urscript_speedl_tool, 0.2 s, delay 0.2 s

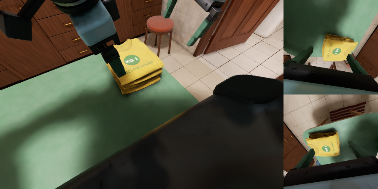R 107 181 341, -28 96 7, 49 20 -85, 110. L -76 180 230, 8 96 28, -49 -21 85, 110. Base. Head -30 58. Camera 395, 0 85 53, 100 0 0

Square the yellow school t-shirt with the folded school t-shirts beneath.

speedl(in_tool([0.000, 0.000, 0.000, 0.00, 0.00, 0.00]), a=5) # right
rq_move(0) # right
speedl(in_tool([0.000, 0.000, 0.000, 0.00, 0.00, 0.00]), a=5) # left
rq_move(0) # left
set_base([-0.227, 0.000, 0.01])
set_head([0.00, 0.00])
